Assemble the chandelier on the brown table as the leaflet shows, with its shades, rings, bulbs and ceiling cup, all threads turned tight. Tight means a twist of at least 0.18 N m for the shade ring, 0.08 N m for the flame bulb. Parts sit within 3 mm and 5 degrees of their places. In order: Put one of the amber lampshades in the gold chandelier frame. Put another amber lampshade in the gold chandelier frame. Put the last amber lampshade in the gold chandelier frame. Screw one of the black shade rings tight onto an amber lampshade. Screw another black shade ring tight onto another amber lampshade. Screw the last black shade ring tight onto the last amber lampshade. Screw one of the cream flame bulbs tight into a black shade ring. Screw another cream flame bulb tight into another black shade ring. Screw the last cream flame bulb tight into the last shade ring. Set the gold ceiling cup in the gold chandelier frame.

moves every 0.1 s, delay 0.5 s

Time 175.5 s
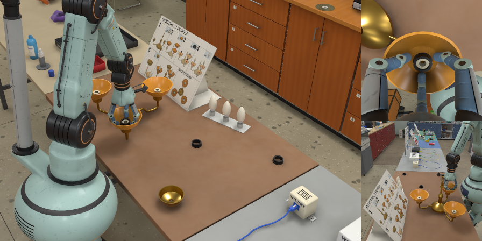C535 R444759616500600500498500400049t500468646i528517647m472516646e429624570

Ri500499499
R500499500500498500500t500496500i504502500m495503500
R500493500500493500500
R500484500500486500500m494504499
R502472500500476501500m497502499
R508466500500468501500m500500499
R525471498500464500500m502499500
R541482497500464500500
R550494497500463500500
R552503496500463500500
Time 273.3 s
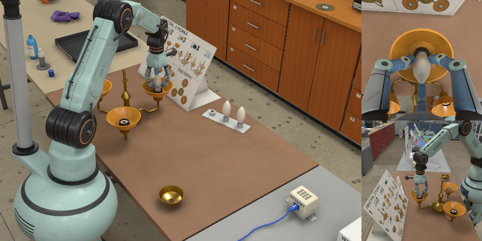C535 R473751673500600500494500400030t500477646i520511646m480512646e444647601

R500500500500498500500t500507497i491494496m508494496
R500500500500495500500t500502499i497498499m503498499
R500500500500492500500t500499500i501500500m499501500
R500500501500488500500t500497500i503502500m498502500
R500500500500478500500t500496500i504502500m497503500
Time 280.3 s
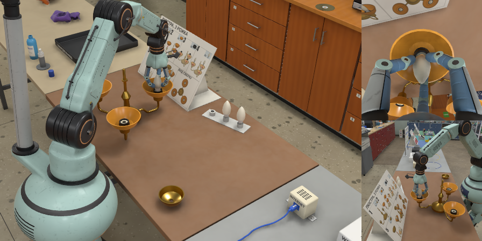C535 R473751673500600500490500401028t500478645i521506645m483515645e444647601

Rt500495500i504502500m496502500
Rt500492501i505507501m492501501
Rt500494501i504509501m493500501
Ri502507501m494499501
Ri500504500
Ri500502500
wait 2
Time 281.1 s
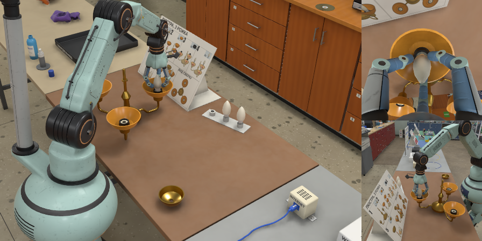C535 R472751673500600500489500401042t500470646i527509646m477517646e444647601

R500492500500492500500t500495500i504503500m495502500
R500482500500483500500
R500470500500472500500
R503460499500462500500
R515458496500458500500
R528462492500457500500
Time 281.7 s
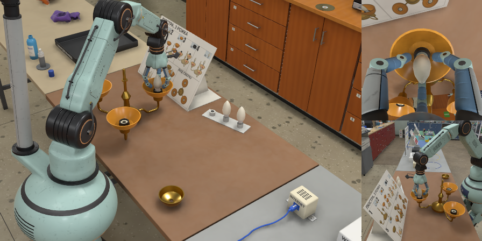C535 R473750673500600500494500400049t500467647i528516646m472517647e443646601

R542478488500457500500
R550495486500457500500
R553507485500457500500
R553513485500456500500
R552516485500456499500
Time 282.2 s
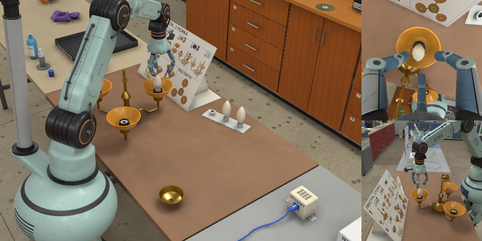C535 R479730671500600500558500418057t500464646i532518646m468518647e443642595

R551518485501457499500
R550519486501457500500
R551520486500456499500
R550520485500456499500
R549521486500456499500
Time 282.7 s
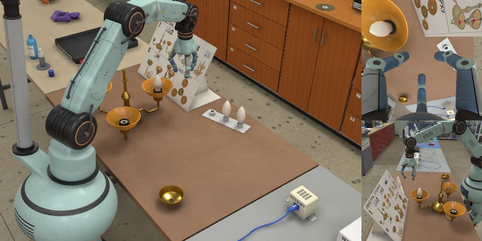C535 R509734662500600500600500493057t500464646i532518646m468518647e456649595

R544522487501457499500
R536521490501460499500
R525518493500467499500
R513514497500478499500
R505508498500489499500
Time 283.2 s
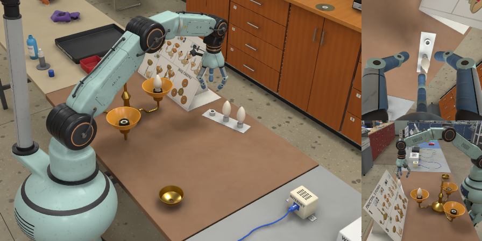C535 R534744655499600500578501563057t500464646i532518646m468518647e473664596

hold
R500500500500500500500
hold
R500500501
hold
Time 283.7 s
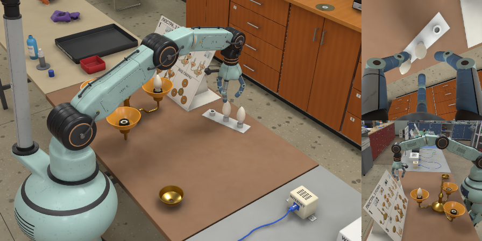C535 R546753651500600500537500593057t500464646i532518646m468518647e480676596

R499501500t500505500i496498500m504497500
R499505499
R499511498
R499519498t500503499i495497499m505497499
R499525499t500501500i500500501m501500500
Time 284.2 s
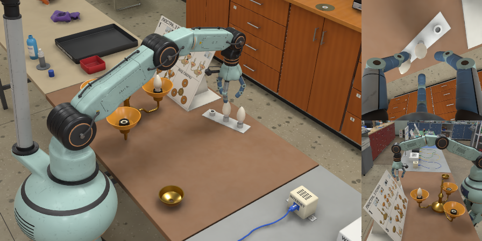C535 R546753651500600500537500593057t500464646i532518646m468518647e480676596

R499527500t500499500i500500501
R500524500t500499501
R500518500
R500512500
R500505500
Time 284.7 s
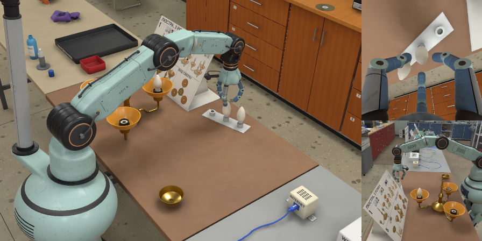C535 R545760651500600500537500593045t500470646i526515646m474515646e480677596

hold
hold
Rt500507500i494497500m505497500
Rt500513500i489493500m510494500
Rt500513500i489493500m510494500
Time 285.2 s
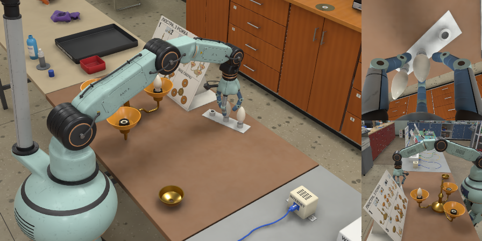C535 R545769651500600500537500593047t500469647i527516647m473516646e481681597

Rt500506499i494497499m510494500
Ri495497497m504498498
Rt500507496i489494494m509495495
R500501500t500511495i486492493m512493493
Rt500509496i489494495m510494495
hold
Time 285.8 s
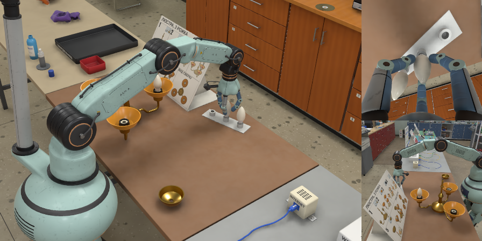C535 R545769651500600500537500593031t500478648i521512648m479512648e481681597

Ri489494495m511494495
Ri488493495
hold
Rt500509496i488493494m512493494
R500499500
R500493500t500510496i487493494
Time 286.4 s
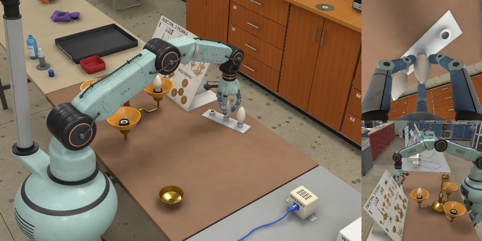C535 R545769651500600500537500593030t500478647i520512647m479512647e481681597

R500484500
R497473501500499500500m513493494
R492464501500497500500
R480461503500491500500
R467464504500484500500i486492493m514492493
R458469506500477500500t500511495
R453474507500471500500
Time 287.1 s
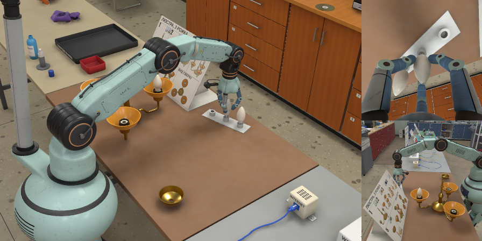C535 R545764651500600500537500593030t500478647i520512647m479512647e480677596

R452478507499468501500
R451481507499467501500
R450483507500467500500
R450483507500468500500
R450483507499468501500
